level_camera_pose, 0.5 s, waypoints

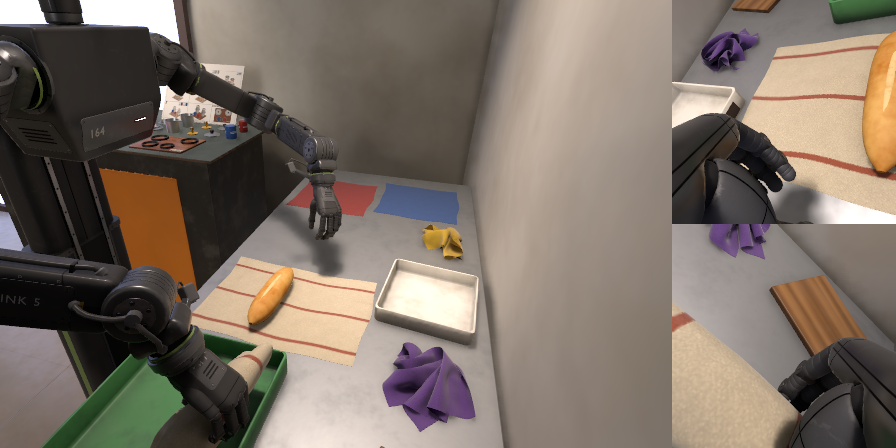R -146 476 327, -17 98 5, 95 17 -26, 55, tips 14 -10 103, 17 58 106, 3 56 106, -11 53 102, -23 50 92. L -39 471 833, -25 97 7, -48 -19 86, 32, tips 13 -17 104, 17 -61 105, 3 -62 106, -10 -63 102, -23 -64 92. Base. Camera 1383, 1 48 88, 100 -3 0
R463619332483598505595517474055t500500500i500500500m500500500r500500500l500500500 L490618458475597507452481586032t500500500i500500500m500500500r500500500l500500500 B500500500

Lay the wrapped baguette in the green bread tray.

R462630332483599505595517474040t499524503i500488497m501493497r500497499 L490618458475597507452482586032t500499500i500500501
